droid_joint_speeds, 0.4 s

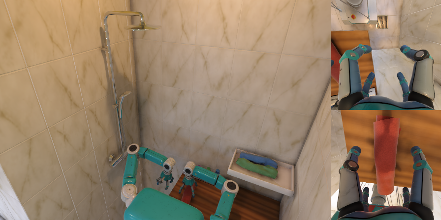R joints 95 27 -66 98 -86 96 37, 398 0 87, 1 1 -100, -59 -81 -1, 126, tips 0 -73 123, 73 0 123, 0 73 123, -73 0 123. L joints 101 54 -71 126 -73 100 -132, 338 170 120, 1 20 -98, -70 70 14, 84, tips 0 49 123, 48 0 123, 0 -49 123, -49 0 123. Torso joints 329. Base. Camera -615 -357 1357, 77 42 -49, 47 -88 0

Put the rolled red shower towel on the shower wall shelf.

[-0.04, -0.01, -0.03, 0.05, -0.04, -0.03, 0.04, 0.00, 0.000, 0.000, 0.000, 0.000, 0.000, 0.000, 0.000, 0.000, 0.000, 0.000, 0.000, 0.000, 0.00, 0.00, 0.00, 0.00, 0.00, 0.00, 0.00, 0.33, 0.000, 0.000, 0.000, 0.000, 0.000, 0.000, 0.000, 0.000, 0.000, 0.000, 0.000, 0.000, 0.000, 0.000, 0.000, 0.000]
